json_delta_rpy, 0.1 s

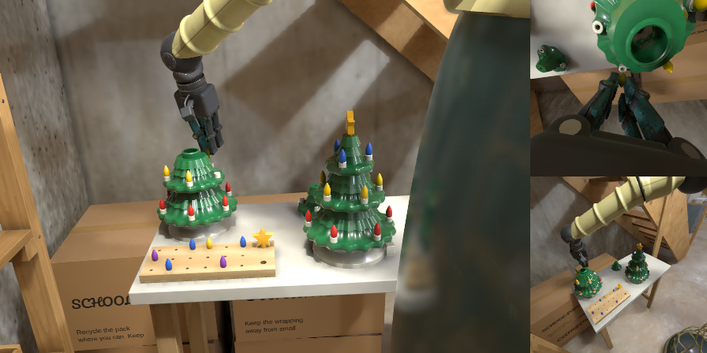R 986 -28 194, 20 -25 -95, 79 62 0, 12. Base. Camera -21 276 504, 85 -37 -36, -42 -91 -6

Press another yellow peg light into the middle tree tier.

{"arm": {"position": {"x": 0.1, "y": -0.1, "z": -0.6}, "grip": 0.00}}
